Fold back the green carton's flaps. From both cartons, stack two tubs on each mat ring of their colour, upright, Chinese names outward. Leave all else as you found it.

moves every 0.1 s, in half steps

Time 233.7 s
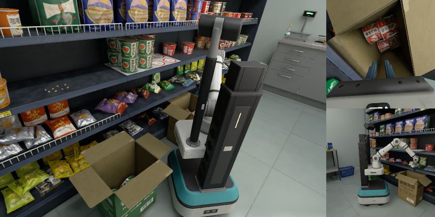C532 R600703648475597499550512414023e603587579

R530592558501452467500
R513598538502472479500
R503604518503486490500
R498608507
R497604500
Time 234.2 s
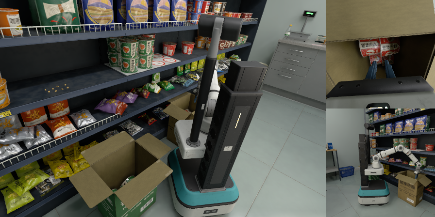C532 R604730657492600494572502430023e601610592

R497594500
R497566500
R499538498
R500514500
hold
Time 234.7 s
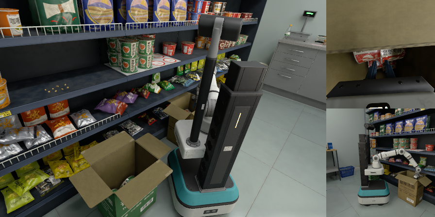C532 R604745657492600495572502430023e601621595

hold
hold
R502512499
R503526500501500502500
R504548499502498503500
R504560499504498502500
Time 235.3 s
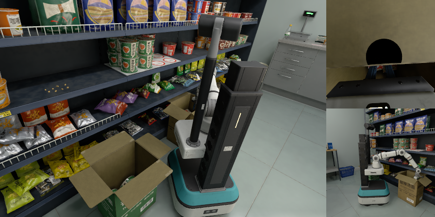C532 R605750657491600496572503431023e602625596

R502560499
R500550500501500502500
R497540500501500502500
R497532500
R497520500
